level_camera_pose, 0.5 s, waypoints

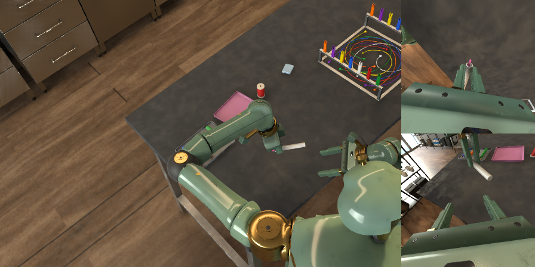R 203 1295 753, -84 50 20, 23 0 97, 70. L 64 1288 824, 26 97 1, -8 1 100, 14. Camera 1399, -13 81 57, 99 16 0
R551824438416550520523500597070 L516822456526597501492501600014

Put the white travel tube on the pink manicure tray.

R567824434416550519522500598107 L496823491512597523412500547000
